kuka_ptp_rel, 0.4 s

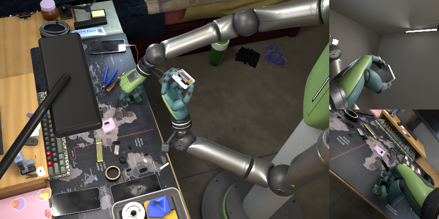R joints 54 9 -69 46 64 -40 -15, 671 -16 -1, -1 0 -100, 72 69 -1, 5, tips 17 32 107, 18 60 109, 6 43 74, -10 40 66, -21 39 60. L joints 6 -2 -8 84 155 -69 12, 473 87 325, -29 -22 93, -90 40 -18, 48, tips 15 -18 124, 24 -81 125, 7 -81 125, -10 -42 56, -22 -42 51. Camera 396 734 1144, 10 -54 -83, -96 -28 7

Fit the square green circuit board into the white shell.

R: GRIP(0.0)
R: SET_thumb({thumb_x 1.2, thumb_y 8.4, thumb_z -4.0})
R: SET_index({index_x 2.4, index_y -6.1, index_z -3.9})
R: SET_middle({middle_x 0.1, middle_y -0.2, middle_z -2.5})
R: SET_ring({ring_x 0.1, ring_y -0.1, ring_z -2.3})
R: SET_little({little_x 0.9, little_y 0.0, little_z -2.8})
L: GRIP(33.0)
